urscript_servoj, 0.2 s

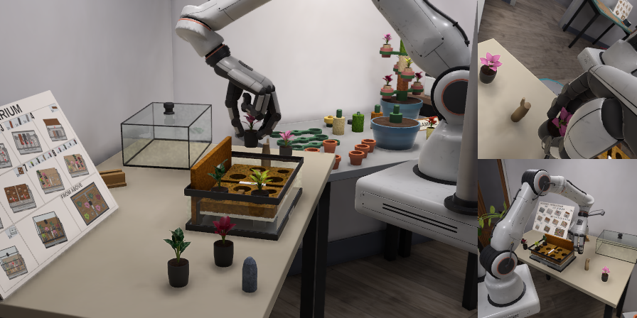R joints -25 34 84 -51 120 124, 530 159 132, 0 1 -100, -74 -67 0, 29, tips 21 40 177, 33 90 178, 8 91 178, -14 60 80, -31 59 72. Torso joints 473. Base. Camera -567 1185 526, 71 -64 -30, -67 -74 0
servoj([-0.4421, 0.5979, 1.4639, -0.8867, 2.0991, 2.1626])
rq_move(200)
set_thumb([0.021, 0.040, 0.177])
set_index([0.033, 0.090, 0.178])
set_middle([0.008, 0.091, 0.178])
set_ring([-0.014, 0.060, 0.080])
set_little([-0.031, 0.059, 0.072])
set_torso([0.473])
set_base([0.000, 0.000, 0.0000])

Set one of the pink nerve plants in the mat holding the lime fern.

servoj([-0.5217, 0.5369, 1.4828, -0.9296, 2.1832, 2.1221])
rq_move(227)
set_thumb([0.022, 0.050, 0.175])
set_index([0.033, 0.085, 0.177])
set_middle([0.008, 0.086, 0.176])
set_ring([-0.015, 0.062, 0.079])
set_base([0.000, 0.000, -0.0001])
